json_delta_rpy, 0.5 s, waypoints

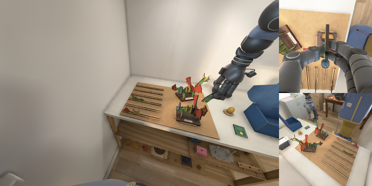R 636 -270 239, 0 5 -100, -100 -1 0, 0, tips 0 -11 176, 15 11 177, -15 12 177. Base. Camera 136 19 580, 73 23 -64, 29 -96 0

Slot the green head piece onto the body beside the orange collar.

{"arm": {"position": {"x": -8.0, "y": -19.3, "z": -25.8}, "rotation": {"roll": -2.1, "pitch": 0.4, "yaw": 0.0}, "thumb": {"thumb_x": 0.0, "thumb_y": 26.0, "thumb_z": -15.0}, "index": {"index_x": 0.0, "index_y": -22.2, "index_z": -11.0}, "middle": {"middle_x": 0.0, "middle_y": -21.3, "middle_z": -10.3}}}
